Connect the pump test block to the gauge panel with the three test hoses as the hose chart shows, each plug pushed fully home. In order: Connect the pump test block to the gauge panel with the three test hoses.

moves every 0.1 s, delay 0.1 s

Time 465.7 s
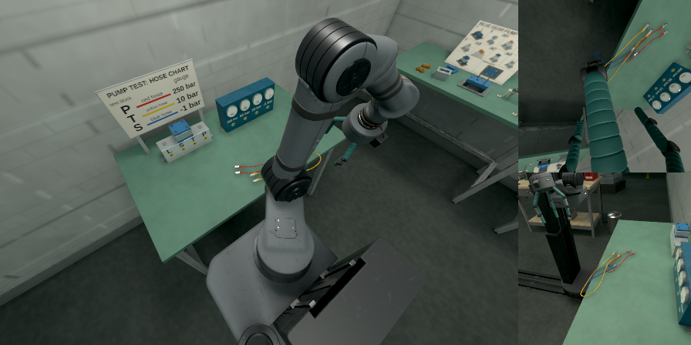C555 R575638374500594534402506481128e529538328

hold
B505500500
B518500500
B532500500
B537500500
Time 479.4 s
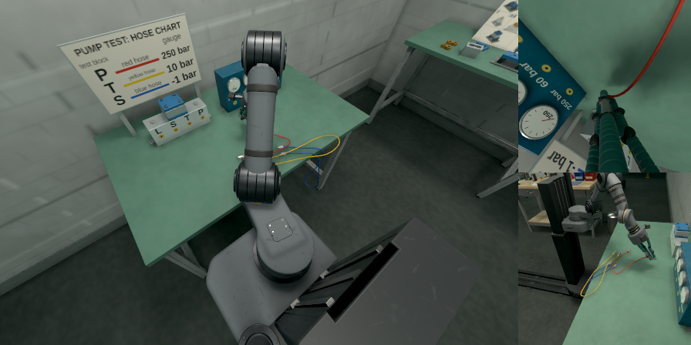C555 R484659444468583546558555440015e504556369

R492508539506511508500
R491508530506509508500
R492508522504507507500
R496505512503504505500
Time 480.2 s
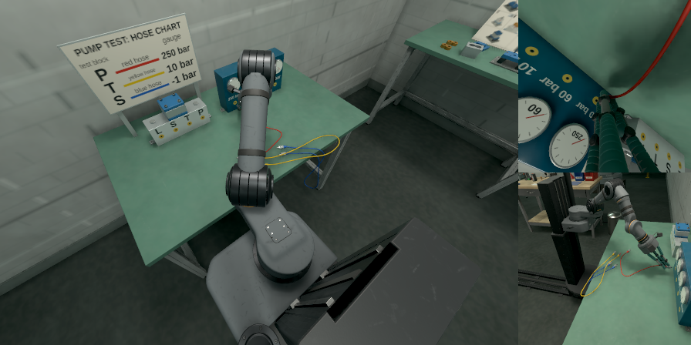C555 R479664464467573559536568436015e500569377

hold
R500500500
hold
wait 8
R498500504
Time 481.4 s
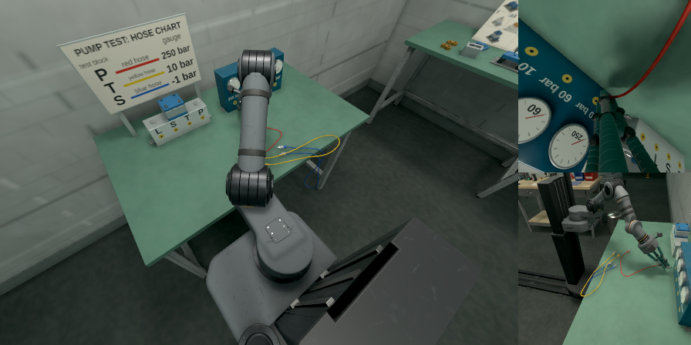C555 R479664464467573559536568436015e500569377

R496500507499500499500
R496501507
R496500506
R494499507501500501500
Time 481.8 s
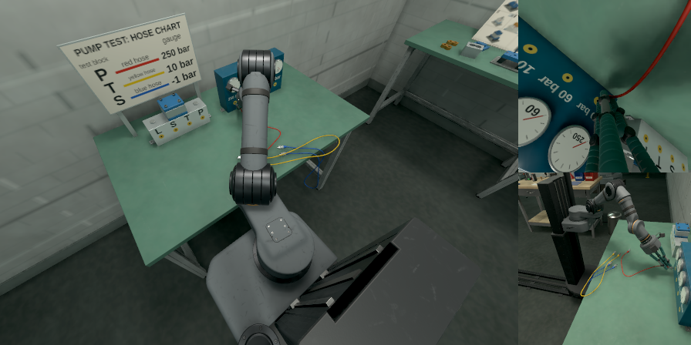C555 R478665466468574558537567435015e499570379

R492499507
R492500507
R490500508
R489500509501499501500
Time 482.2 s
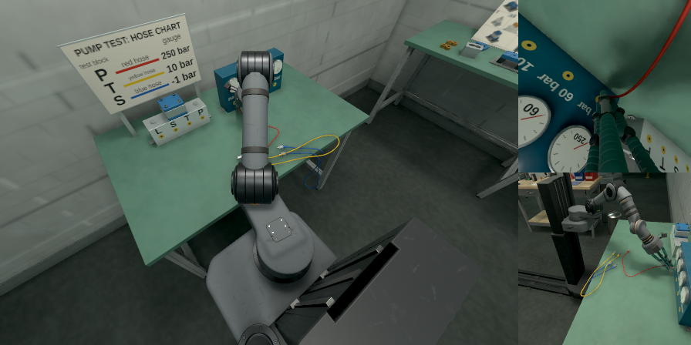C555 R476665469468574558537567435015e498571381

R488499510
hold
R489499510
hold
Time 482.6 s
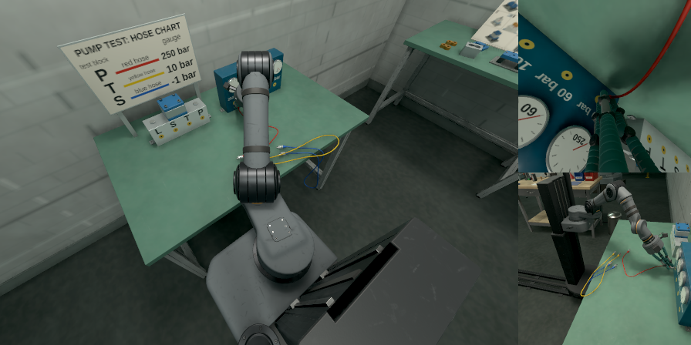C555 R475665469468575558537566435015e498571382

hold
R495500505501500501500
R500500501500500500500
R501501500
R500501499500500500500
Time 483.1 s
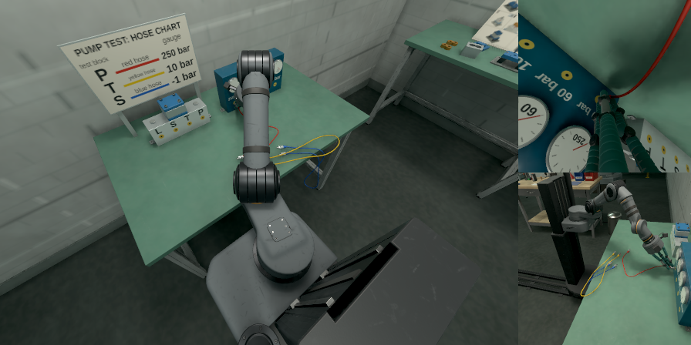C555 R476665468468575557537566435015e499571381

hold
hold
hold
hold
R501500501499495499500
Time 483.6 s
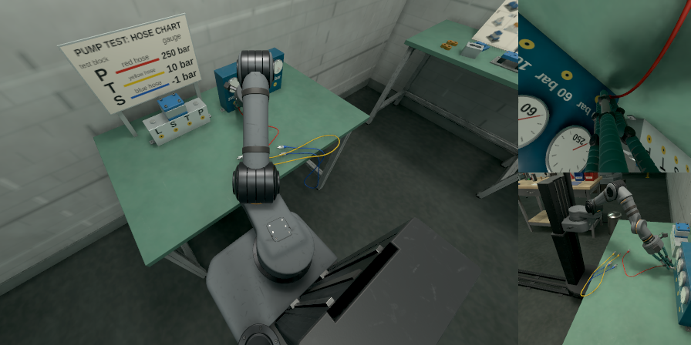C555 R476665468468575558537566435015e499571381

R502500502499490499500
R500500503499492500500
R496500504
R493501505501500500500
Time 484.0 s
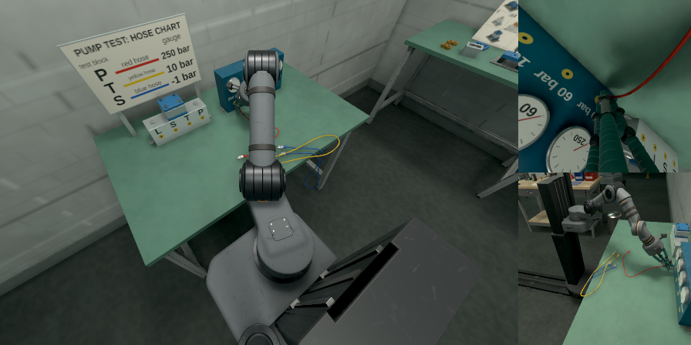C555 R476665469463576553544564438015e502572383

R490501507
R488500509
R487500509
R488501508
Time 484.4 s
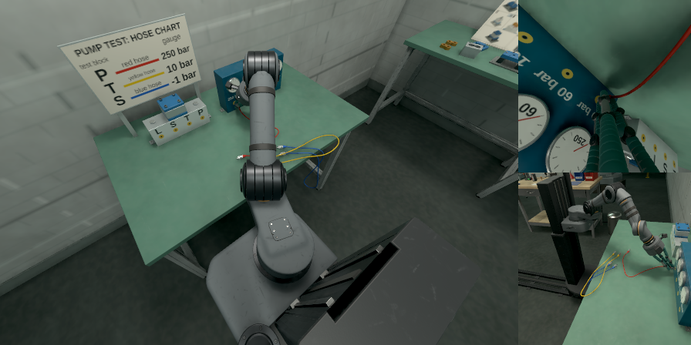C555 R475665470464577553544564437015e502573384

hold
R489501506501499502500
hold
hold
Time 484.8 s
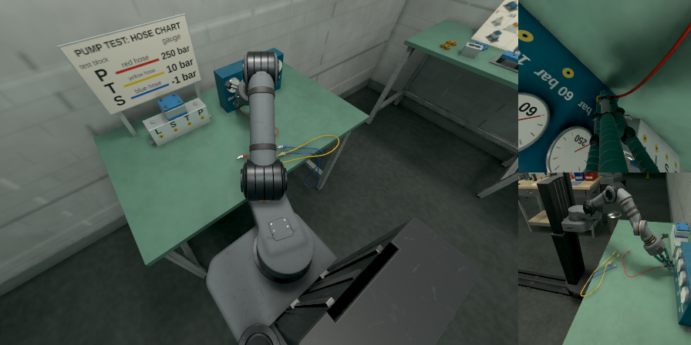C555 R475665470464577553544564437015e502573385

R494501503500500501500
R499501500500501500500
R501502498
R503502497
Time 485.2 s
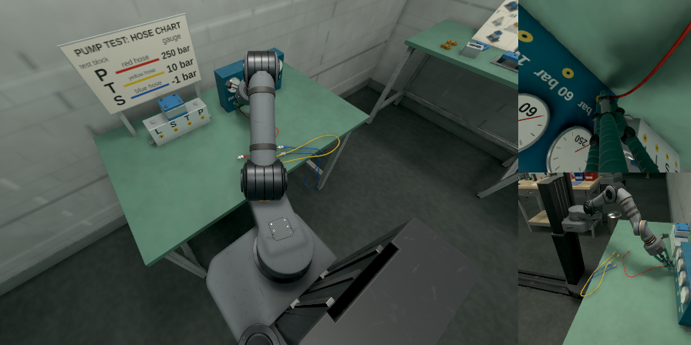C555 R476665470464577553544564437015e502572383

hold
hold
R500500500500500500500
hold
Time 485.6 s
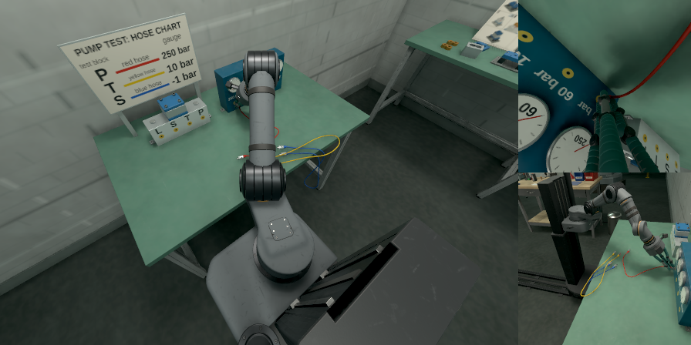C555 R476665469464576553544565437015e502572383

hold
hold
R501500500500500500512
hold
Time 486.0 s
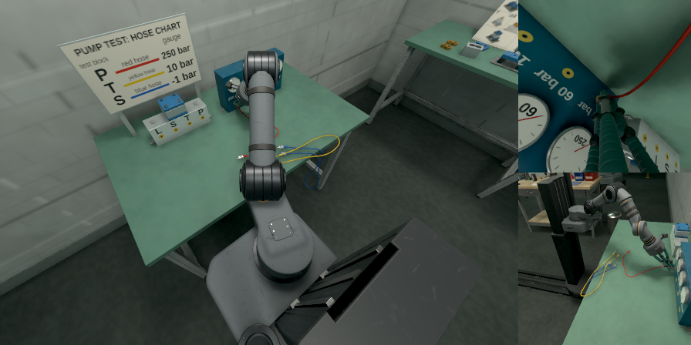C555 R476665470463576553544565438015e502572383

hold
hold
R500499500
R502497497
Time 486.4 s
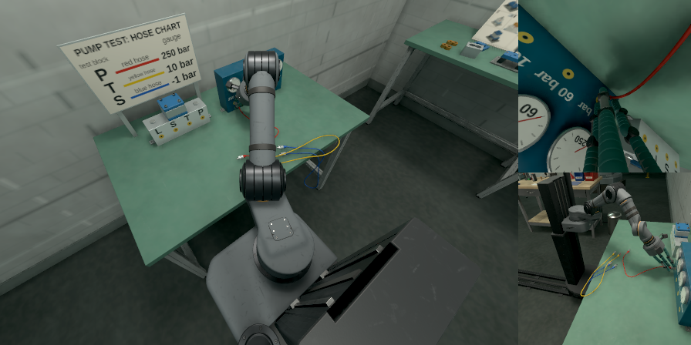C555 R476665470463576553544565437027e503572383

R506495494499500499500
R507489491
R507484489499500499510
R507483486498498496500
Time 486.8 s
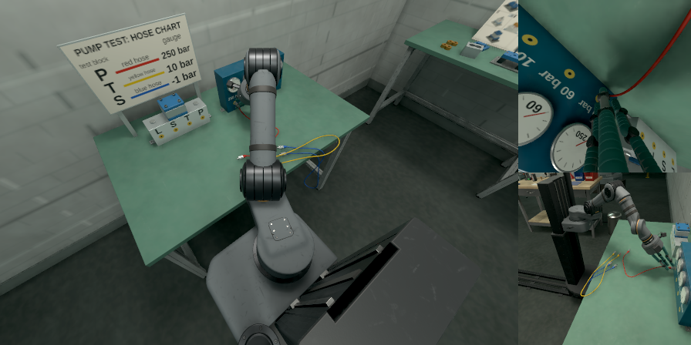C555 R478662467464577553544564437027e503569381

R508484482498494491500
R510486472497491488500
R511488460496489487500
R512492453496488489500
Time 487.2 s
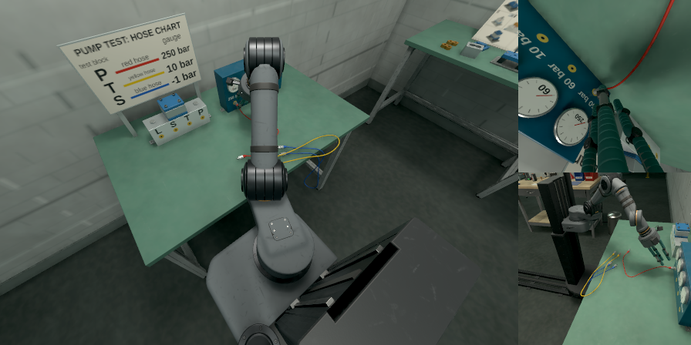C555 R481655459469582548556557439037e504560374

R512497449495487491500
R511500448495486494500
R510502447495486497500
R509505447495485500500
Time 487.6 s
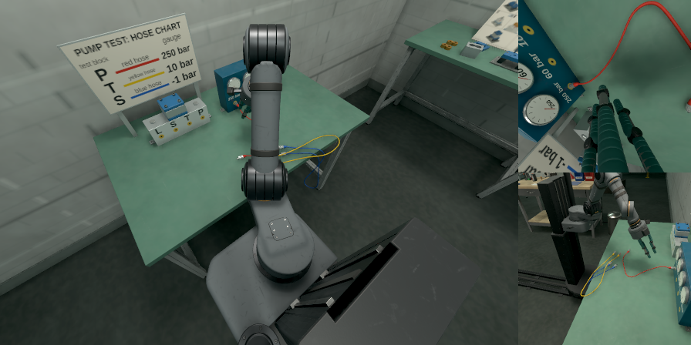C555 R486652437472588539573545449037e505550362

R508507448495484503500
R507508451496483505500
R506509454497483507500
R504511458497484508500
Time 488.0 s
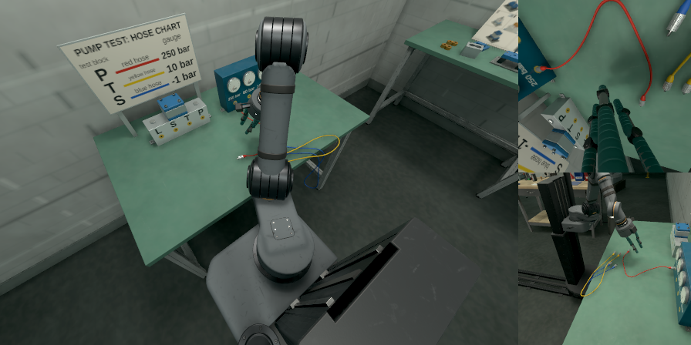C555 R490654415462589527582546465037e513545355

R503512463497484509500
R501514469498485511500
R500514475499486512500
R498514483500487512500
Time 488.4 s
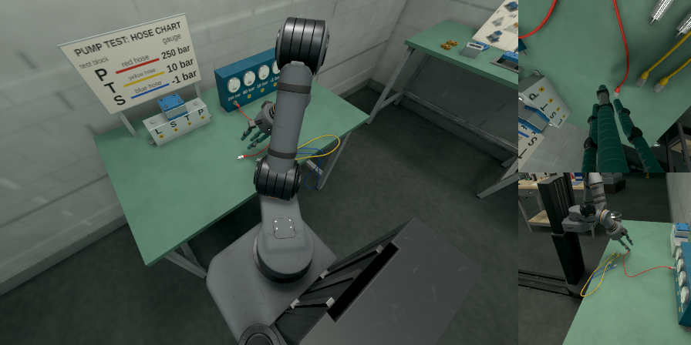C555 R491659398445583514581556483037e523547359

R497514490500488510500
R497509495500493506500
R499503498
R500500499500500501500
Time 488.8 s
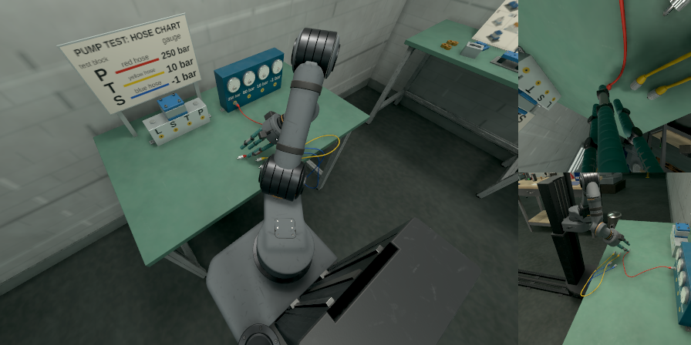C555 R490665393432574504573568496037e532555368

hold
hold
hold
hold
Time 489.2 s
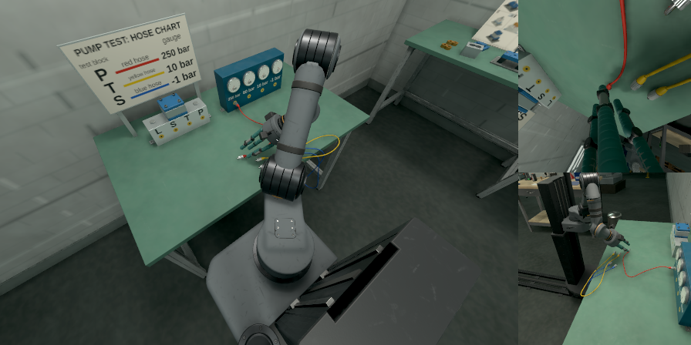C555 R490665393432573504573568496037e532556369

hold
R495508501500498499500
R491516501
R489517501
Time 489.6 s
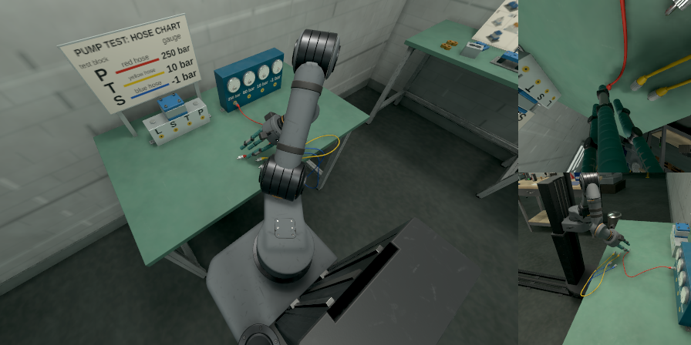C555 R489666393432573503573568497037e532557370

R492513501500500500500
R495509501
R496507501500500499463
R498506500
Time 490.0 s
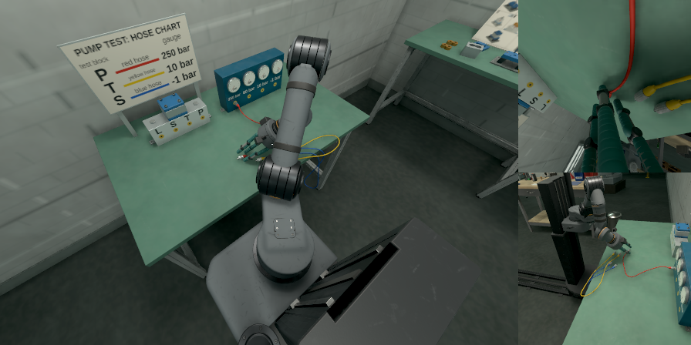C555 R485672393432573502573568498037e530561375

R499505499
R498505500
R497504501
hold
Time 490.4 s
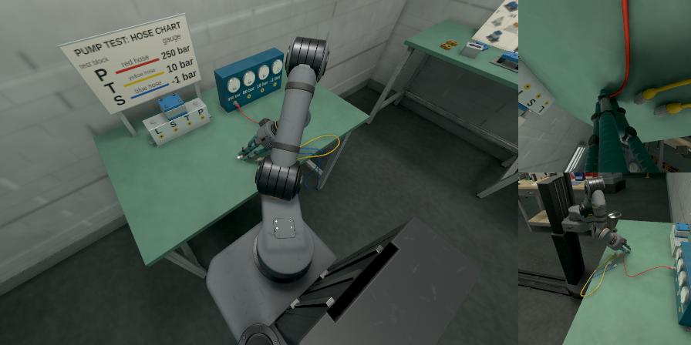C555 R485673393433574502574567497017e529562376

R499502500
R499498500
R499492500
R499483499
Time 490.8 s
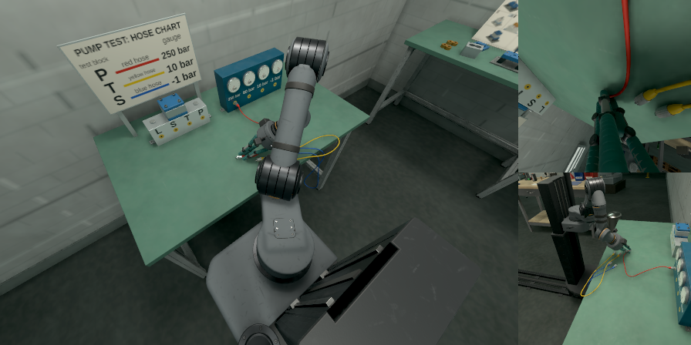C555 R485673393433574502574567497015e529562376

R500478499
R500486500
hold
R500500501
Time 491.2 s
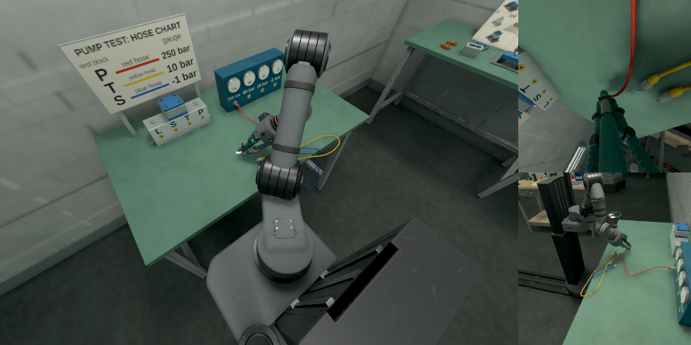C555 R485666393433574502574567497015e528556371

hold
hold
hold
hold
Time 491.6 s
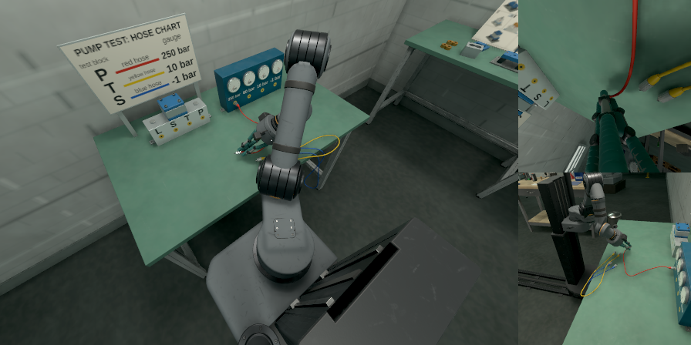C555 R485666393433574502574567497015e528556371

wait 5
R498494502499505497500
R496487504499511494500
R491485507499514492500
R487487511499515491500
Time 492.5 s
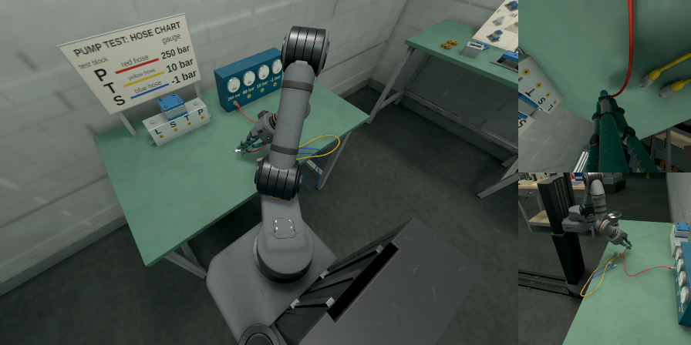C555 R484664394436577507576564491015e524552366

R482490516499516492500
R479492519500517493500
R476495521501517494500
R474496523502517495500
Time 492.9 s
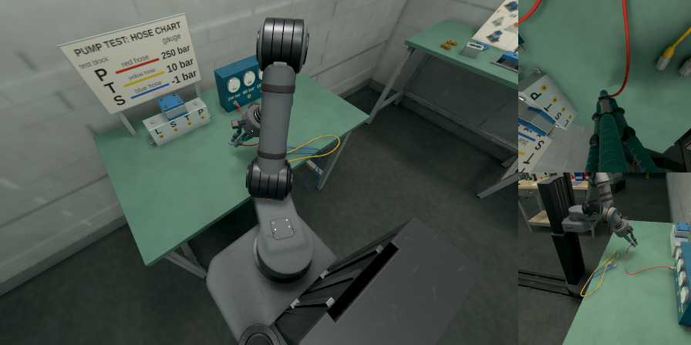C555 R477659401450584520579554471015e510546356

R472498526502518496500
R471500527503519498500
R470501528504518500500
R469502529505518501500
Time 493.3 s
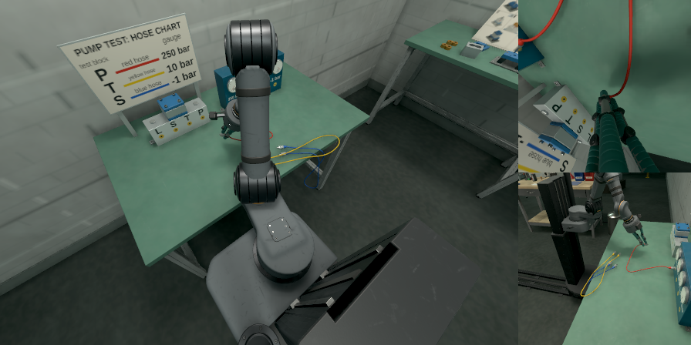C555 R465658412462586534571551451015e495546353

R470504529505518503500
R470505528505517504500
R472506528506517506500
R475507527506516507500
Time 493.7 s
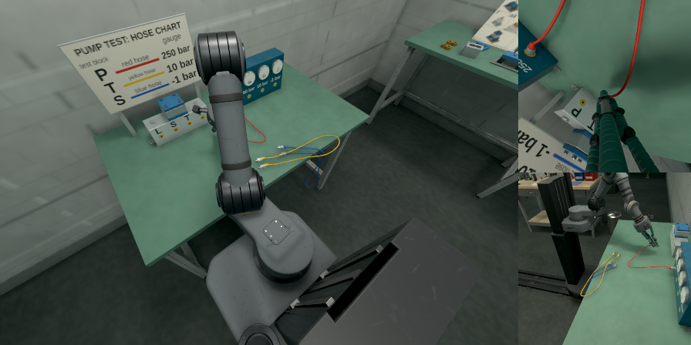C555 R451660424469582547554556438014e480552354

R480507523506514508500
R486507519505512507500
R493504512504507504500
hold
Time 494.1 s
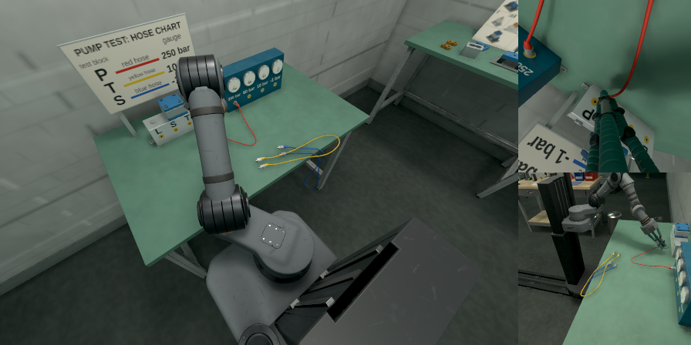C555 R442664434471575559533566432014e470562354

hold
hold
hold
hold
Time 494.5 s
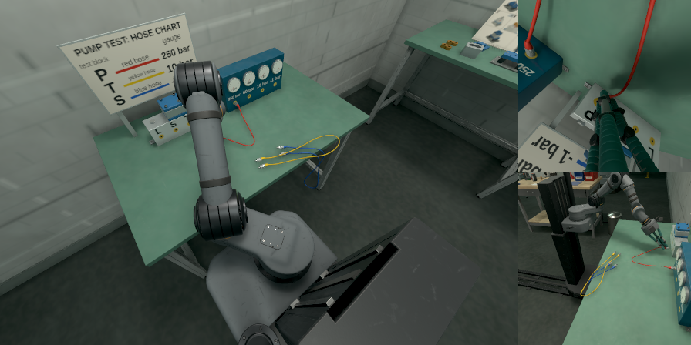C555 R441664435472574561531567433014e469563353

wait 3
R500500499
hold
R500500500
hold
hold
R498501504
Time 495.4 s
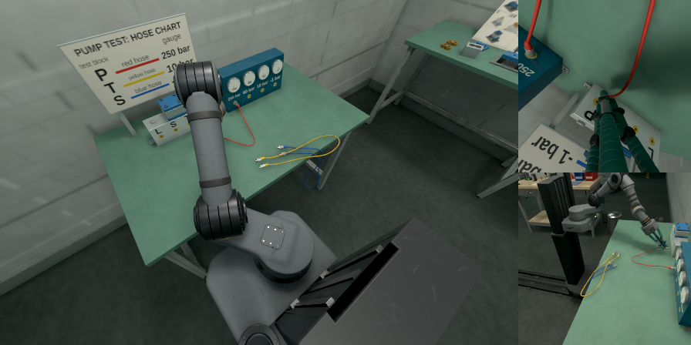C555 R442664435472574561531567433014e469564353

R497502506
R499502504500499501500
hold
R500499499500500500500
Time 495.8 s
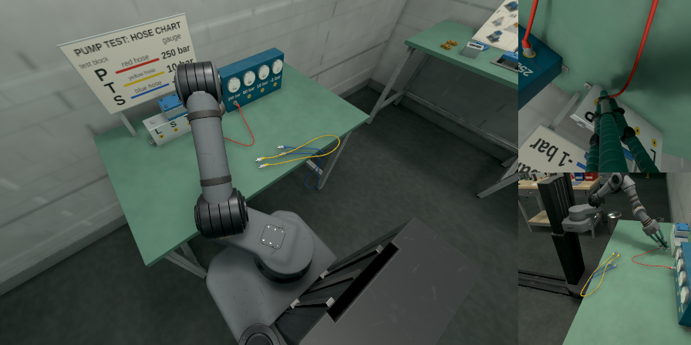C555 R441665437471574561531568433014e469564354

hold
hold
hold
hold
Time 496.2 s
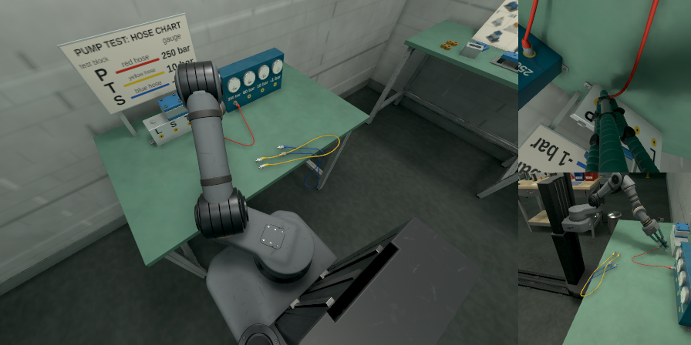C555 R441665436471574561531568433014e469564354

hold
R501500498
R503500497
R502500498500499500500
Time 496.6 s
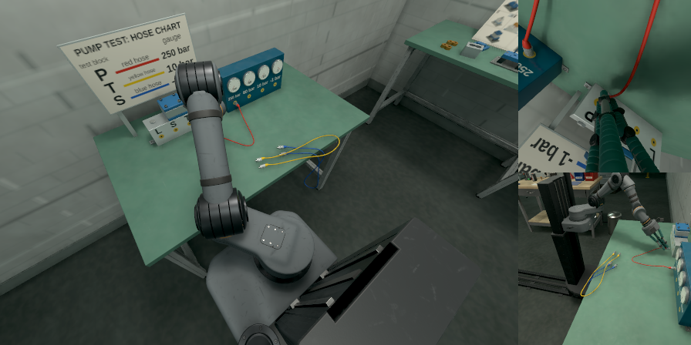C555 R441665436471574561531567433014e469564354

R500501501501498501500
hold
R500501500500499500500
hold
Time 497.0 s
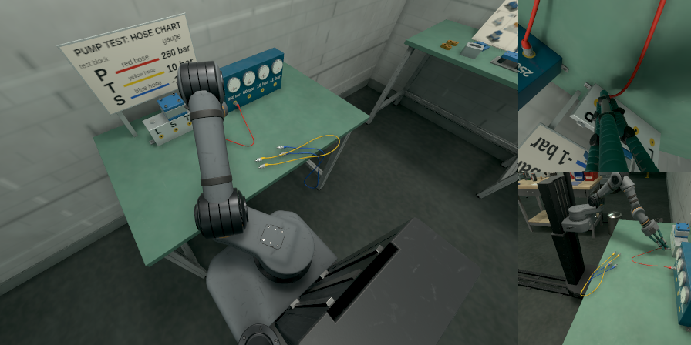C555 R441665436469573561532568434014e470564354

hold
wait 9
R499500503
R497499506
R496499506
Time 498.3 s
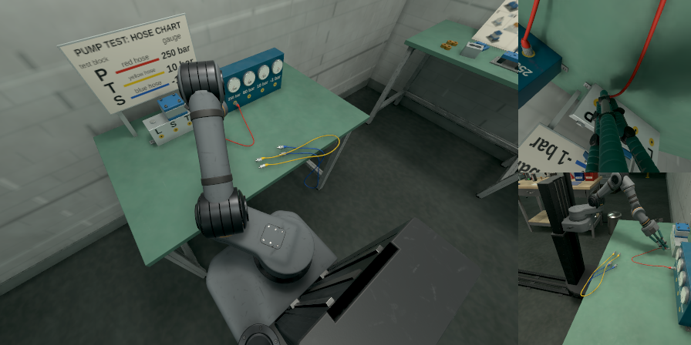C555 R441665436469573561533568434014e470564355

R496500505
R495500506
R493499507
R500500500
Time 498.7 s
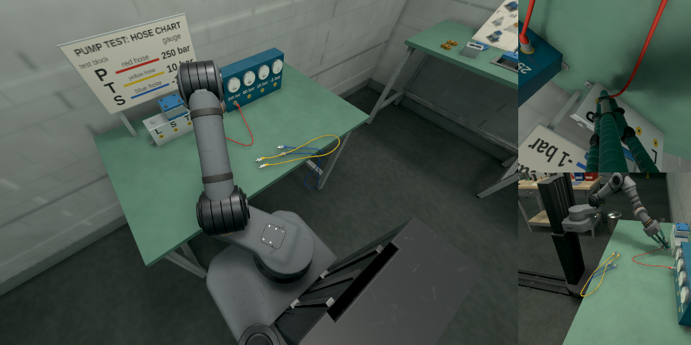C555 R439665439469573561533568434014e469565357

hold
hold
hold
R500500501
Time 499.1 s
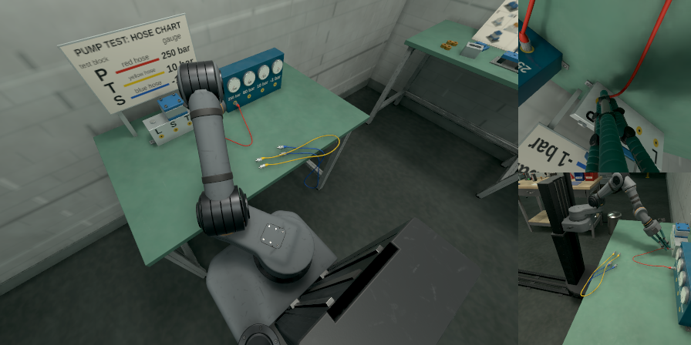C555 R439665439469573561533568434014e469565356

hold
R502500499
R503500497
R505500495
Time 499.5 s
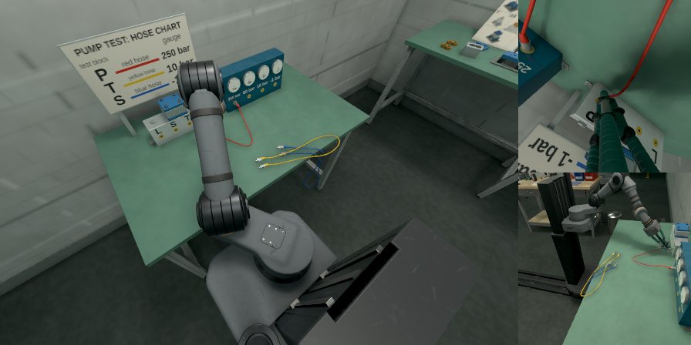C555 R440665438469573561533568434014e469565356

R505500493
R504501494500501500500
hold
hold
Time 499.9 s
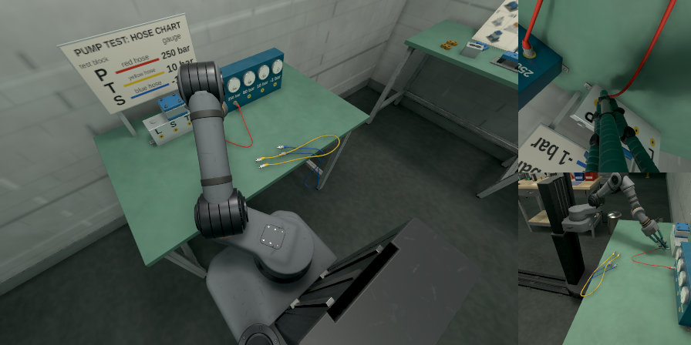C555 R442665436470573561532568434014e470565355

hold
hold
hold
R498499502499500499500
R496499505
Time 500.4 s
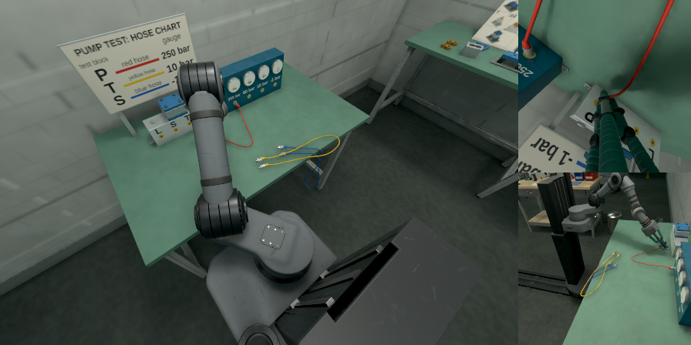C555 R442665436470573561532568434014e470565354

R495500505499499499500
R496500505
R494499506
R493499507500500501500
